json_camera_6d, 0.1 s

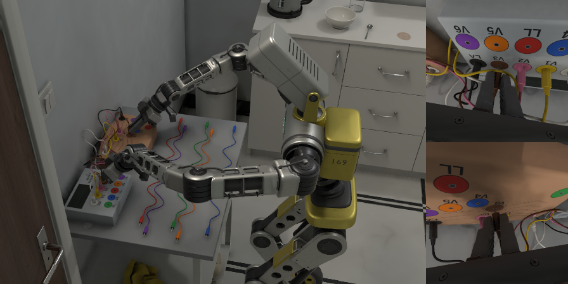R -300 -49 2135, -72 65 25, 32 63 -71, 11. L -365 114 1941, -60 37 71, -45 58 -68, 10. Base. Camera 1436, 1 -76 -65
{"right": {"position": [-0.300, -0.049, 2.135], "rotation": [0.622, 0.428, 0.656, 0.318, 0.627, -0.711], "gripper": 0.011}, "left": {"position": [-0.365, 0.114, 1.941], "rotation": [0.667, 0.723, 0.180, -0.447, 0.582, -0.680], "gripper": 0.010}, "base": [0.000, 0.000, 0.000]}

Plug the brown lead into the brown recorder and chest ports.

{"right": {"position": [-0.300, -0.046, 2.137], "rotation": [0.631, 0.422, 0.652, 0.319, 0.625, -0.713], "gripper": 0.000}, "left": {"position": [-0.364, 0.118, 1.944], "rotation": [0.676, 0.717, 0.169, -0.447, 0.582, -0.680], "gripper": 0.000}, "base": [0.000, 0.000, 0.000]}
